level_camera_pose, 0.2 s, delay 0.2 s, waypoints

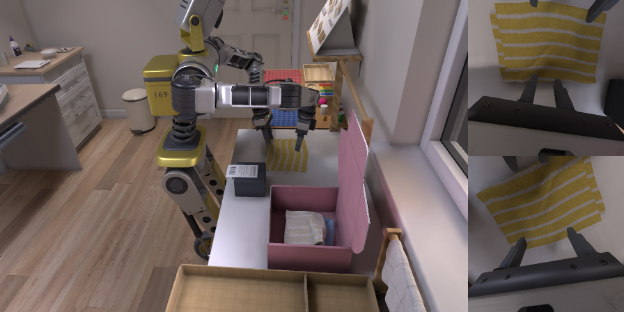R 226 741 1202, -15 99 5, 32 0 95, 81. L 105 741 1244, 23 97 -8, -32 0 -95, 32. Base. Camera 810, -3 55 83, 100 6 0
R557685550485599505532500595081 L526685561523597492468500405032 B500500500

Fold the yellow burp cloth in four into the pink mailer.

R557687552485599504524500597081 L527687559522597494476499403035
